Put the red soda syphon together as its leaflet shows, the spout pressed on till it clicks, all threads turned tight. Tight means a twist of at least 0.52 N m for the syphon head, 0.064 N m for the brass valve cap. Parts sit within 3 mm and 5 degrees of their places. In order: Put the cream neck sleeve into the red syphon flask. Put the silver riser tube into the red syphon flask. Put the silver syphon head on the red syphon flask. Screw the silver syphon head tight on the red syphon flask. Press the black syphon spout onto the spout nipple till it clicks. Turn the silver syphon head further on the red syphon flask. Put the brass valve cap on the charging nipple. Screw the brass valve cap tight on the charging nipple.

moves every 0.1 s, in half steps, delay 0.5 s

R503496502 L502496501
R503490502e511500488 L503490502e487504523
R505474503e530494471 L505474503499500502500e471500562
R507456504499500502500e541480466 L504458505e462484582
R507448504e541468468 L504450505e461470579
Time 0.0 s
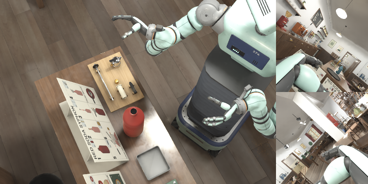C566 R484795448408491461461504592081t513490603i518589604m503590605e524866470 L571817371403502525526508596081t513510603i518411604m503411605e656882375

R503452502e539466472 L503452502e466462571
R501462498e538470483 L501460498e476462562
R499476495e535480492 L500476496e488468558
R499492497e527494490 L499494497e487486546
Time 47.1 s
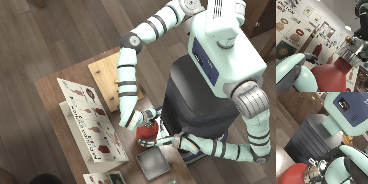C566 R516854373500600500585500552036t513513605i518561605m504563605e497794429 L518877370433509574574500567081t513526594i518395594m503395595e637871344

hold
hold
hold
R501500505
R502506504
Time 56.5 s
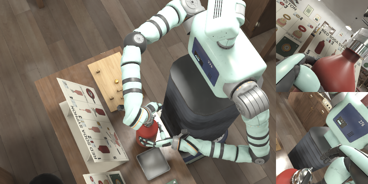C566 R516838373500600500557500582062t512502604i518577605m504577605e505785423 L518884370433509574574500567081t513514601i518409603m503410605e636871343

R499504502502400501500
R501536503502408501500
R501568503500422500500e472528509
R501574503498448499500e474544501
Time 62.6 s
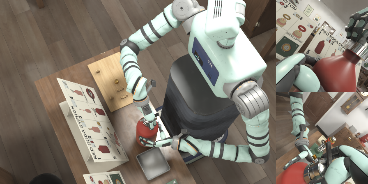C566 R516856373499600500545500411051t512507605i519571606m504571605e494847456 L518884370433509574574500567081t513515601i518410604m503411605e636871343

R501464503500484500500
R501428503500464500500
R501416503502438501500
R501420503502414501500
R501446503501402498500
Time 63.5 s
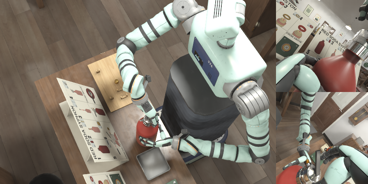C566 R516842373498600501575502433062t512502604i518577605m504576606e488829448 L518884370433509574574500567081t513515601i518410604m504411606e636871343

R499496502500394500500
R499496502502394501500
R501496503501394503500
R501498503499394502500
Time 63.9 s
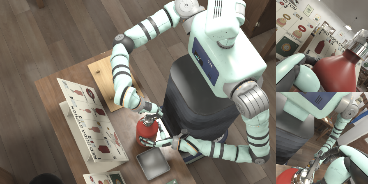C566 R516838373499600500600501507062t512502604i518577605m504576606e490809436 L518884370433509574574500567081t513515601i518411604m504411606e636871343

R499498502499394502500
R499498502501392503500e545454482
R501498503501392503500
R501500503502392501500e509466508 Lt500495501i500506502m499502500
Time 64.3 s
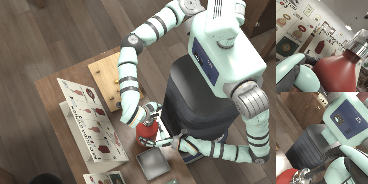C566 R516837373500600500563500578062t512502604i518577605m504576606e503788423 L518884370433509574574500567081t513515601i518410604m504411606e636871343

R502500504502394501500
R501496503500394500500
R502496501500394500500
R503498502500396500500e465480540
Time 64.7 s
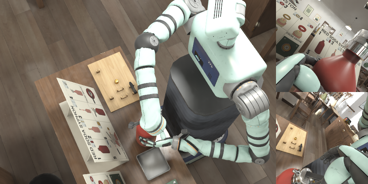C566 R515837373499600500487500599062t512502604i518577605m504576606e513776420 L518884370433509574574500567081t513515601i518410604m504411606e635871343

R503498502500396500500
R502496504500396500500
R502496504501396498500e445502563
R502498504501396498500
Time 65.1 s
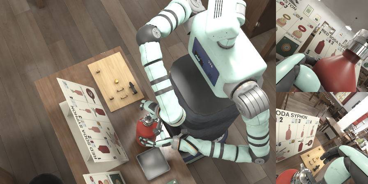C566 R515837373499600500418499557062t512502604i518577605m504576606e510769425 L518884370433509574574500567081t513515601i518410604m503411605e635871344

R501498503501396498500
R500496504501396498500
R500500504501396498500
R500530504499406497500
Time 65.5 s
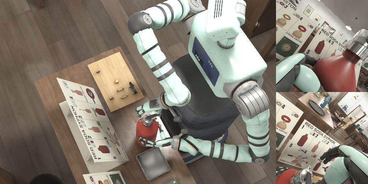C566 R516837373499600500402499478062t512502604i518577605m504576606e500766438 L518884370433509574574500567081t513515601i518410604m503411605e636871344

R498568503499420497500
R497580501499444497500
R497572501499468497500 Lt498495501m501502500
R499548502501484498500
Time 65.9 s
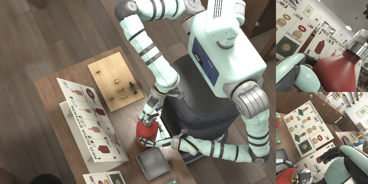C566 R516837373498600501450500414062t512502604i518577605m504576606e488772454 L518884370433509574574500567081t513515601i518410604m503411605e636872344

R501522503
hold
hold
hold
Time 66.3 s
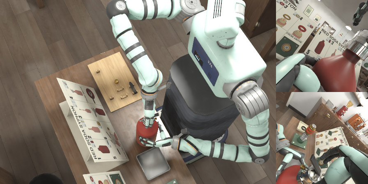C566 R516851373498600500501500400062t512502604i518577605m504576606e482786458 L518884370433509574574500567081t513515601i518410604m503411605e636872344

R500498504t500503500i500496500m500497500
Rt500505500i500497500m500499499
R501498505t500502500m500498500
Rt500505500i500495500m500495500
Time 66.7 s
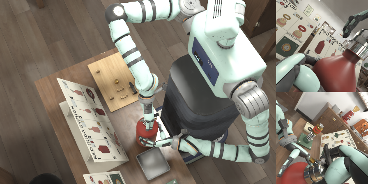C566 R516856373499600500506500400062t512502604i518577605m504576606e481788458 L518884370433509574574500567081t513515601i518410604m504411605e636872344

Rt500505500
R502496501i500495500m500495500
Rt500504500i500495500m500495500
Rt500504500i500495500m500495500
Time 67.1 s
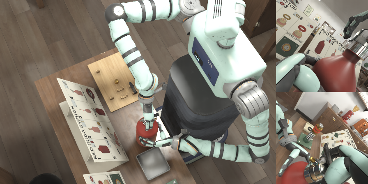C566 R516856374499600500505500400056t512506604i518574605m504574605e481788458 L518884370433509574574500567081t513515601i518410604m504411605e636872344

Rt500504500i499500500m500499500
Rt500504500i500501500
Rt500504500
Rt500504500
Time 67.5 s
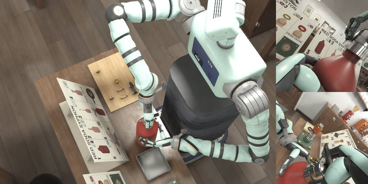C566 R516856374499600500505500400046t513510604i518569605m504569606e481788458 L518884370433509574574500567081t513515601i518410604m504411605e636872344

Ri500496500m500497500
R501498503500508500500t500505499i500494500m500496499
R501500503500546500500t500506499m500495499e504508486
R501500503500588500500
R502500501499606502500t502506499
R500500500499610502500 Lt500495502m499502501
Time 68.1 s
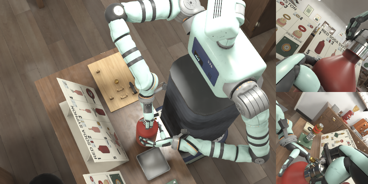C566 R516856374499600500505500400041t513515605i518569605m504569606e481788458 L518884370433509574574500567081t513515601i518410604m504411605e636872344

R500500500499610502500
R499500502499610502500e563470411
R498498503499610502500
R498498503501610503500
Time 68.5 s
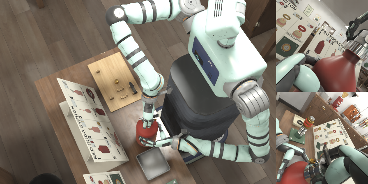C566 R516856374500600501462501408039t512516604i519567606m504567605e484787450 L518884370433509574574500567081t513515601i518410604m504411605e635871343

R498500503501610503500
R498500503499608502500t503509499i498497499m500499500e541526452
R498498503499608502500
R498498503500608500500
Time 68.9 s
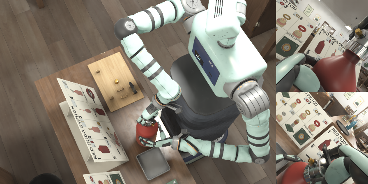C566 R516856373500600500406500467039t512515604i519566606m504566605e496782432 L518884370433509574574500567081t513515601i518411604m503411606e635871343

R498500503500608500500t505510499i500497500e517542478
R498500503497608501500t506511499i500495500m500497500
R498500503497610501500t506512498
R499500506499608502500t506513498i499493499m500496499
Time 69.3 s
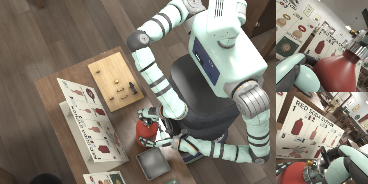C566 R516856373499600500413499548038t510514604i518566605m504565605e506787422 L518884370433509574574500567081t513515602i518410604m503411606e635871343

R499500506499608502500t505515497i499492499m500496499e474544517
R497500505498608499500t505516497i499491499
R500500504498608499500t503517496i500490498m500496499 Lt499494502i500506502m500503500
R501500505497608501500
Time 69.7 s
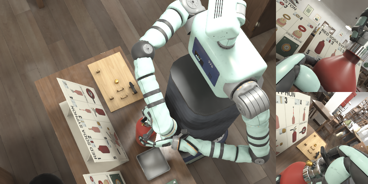C566 R516856373499600500477500597037t511515604i518566605m504565605e507795419 L518884370433509574574500567081t513514602i518410604m503411606e635871343

R501502505497608501500t501519496i499488498m500496499
R501502505497610501500 Li500503501
R502502504496610500500t502520495i499488498m500495499
R501502503496610500500
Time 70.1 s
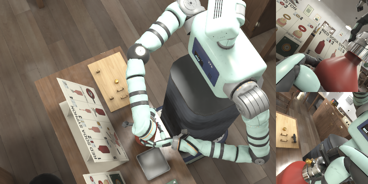C566 R515856374499600501557500582036t514516604i517566605m504564605e499807425 L518884370433509574574500567081t513513602i518413605m503412606e636871343

R501502503498610499500e506588566 Li499502501
R502502501498610499500
R502502501496610500500t506521495e517568551 Lt501492502
R502502501496602500500t505516497i499493499m500497500e504540549
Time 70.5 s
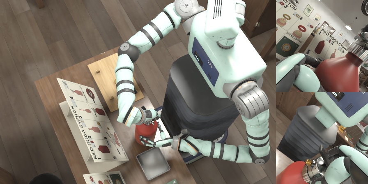C566 R516856374498600501599502513036t512515604i518565605m503563604e493829440 L518884370434509574574500567081t512515602i518415606m503414606e636871343

R502502501497562501500t502506500i500498500m500499500
R502500501497522501500t501500500i500501500m500501500
R503500499498504499500t501499500i500502500m500502500
Rt502499500i500503500m500503500
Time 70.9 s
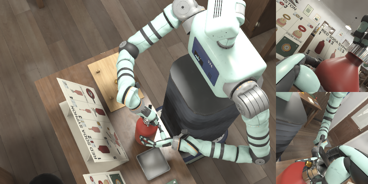C566 R516857374499600502576502435036t510515604i518564605m503562604e495846453 L518884370434509574575500567081t512515602i518415606m503414606e636871342

R503500502t503500500i500503500m500503500
Rt504497500i500506500m500506500
Rt506491500i500510500m500511500
Rt507491500i500508500
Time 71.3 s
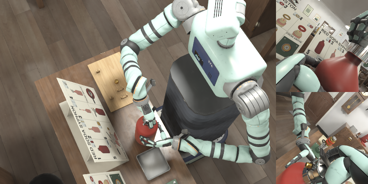C566 R516857374499600500545501411039t508512604i518564605m503563604e495848456 L518884370434509574575500567081t513513602i518414605m503413606e636871343

hold
Rt501499500 Lt499495501m501503500
Rt499502500
R501490503499496502500m500500501
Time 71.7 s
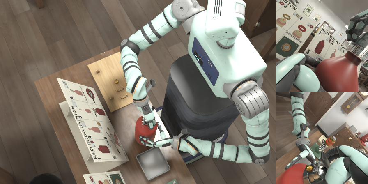C566 R516857374500600501545501411050t509507604i518570605m503568605e495848456 L518884370433509574574500567081t513512602i517413605m503413606e636871343

R501456503500480500500
R501422503500460500500
R501414503502434501500
R501424503502410501500
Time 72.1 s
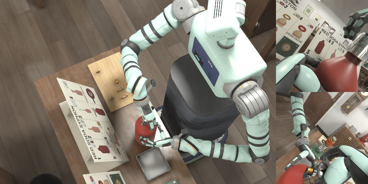C566 R516857374500600500545500411063t514500604i518576605m503576604e495848456 L518884370433509574574500567081t513512603i517413605m503413606e636871343

R499454502501398498500
R499484502501396498500
R499496502500394500500
R501496503500394500500
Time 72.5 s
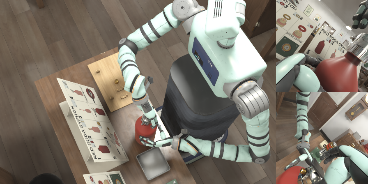C566 R516846374499600500565501424062t513502604i518576605m503576605e490835451 L518884370433509574574500567081t513512603i517413605m504413605e636871343

R501496503500394500500
R499496502500394500500
R499496502500392500500
R501496503499392502500
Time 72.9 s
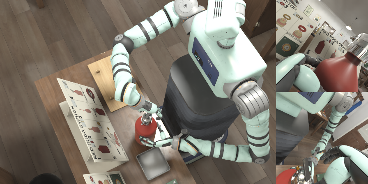C566 R516838374499600501600501491062t513502604i518576605m503576605e489813440 L518884370433509574574500567081t513512603i517413605m504413605e636871344

R501498503501392503500
R501498503501392503500e555448472
R501498503501392503500
R500500504502392501500
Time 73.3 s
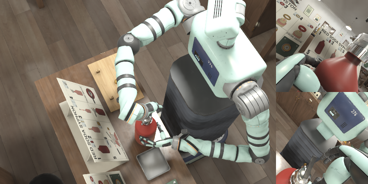C566 R516838374500600500574500567062t513502604i518576605m503576605e500791426 L518884370433509574574500567081t513512603i517413605m504413605e636871344

R501498503502392501500
R501504503500394500500
R501538503500406500500e476500518 Lt500496501i501502501m499503501
R502570501500424500500e469530510
